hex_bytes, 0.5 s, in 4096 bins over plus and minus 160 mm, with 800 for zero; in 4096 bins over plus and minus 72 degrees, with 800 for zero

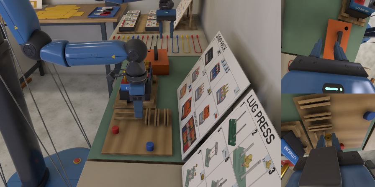R -27 513 745, 0 100 0, -2 0 -100, 25. L 110 410 1247, -1 91 -41, -100 0 3, 40. Base. Camera 570, -2 51 86, 100 4 0

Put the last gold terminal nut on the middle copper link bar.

7F04775207FF804331DE280080080080080080091B800800800
